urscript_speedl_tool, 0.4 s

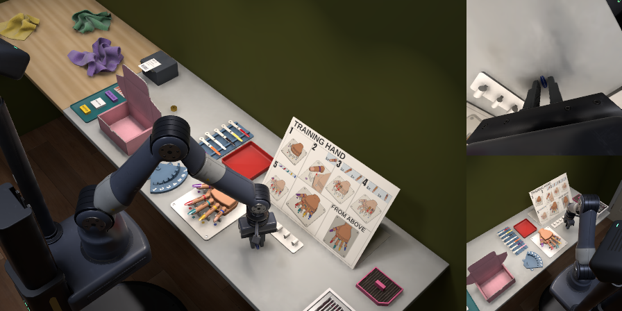R 65 1432 995, 1 100 0, -98 1 -22, 18. Base. Camera 1444, -1 72 70, 100 1 0

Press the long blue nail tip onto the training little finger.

speedl(in_tool([0.000, 0.002, 0.003, 0.00, 0.00, 0.00]), a=5)
rq_move(219)
set_base([0.000, 0.000, 0.000])
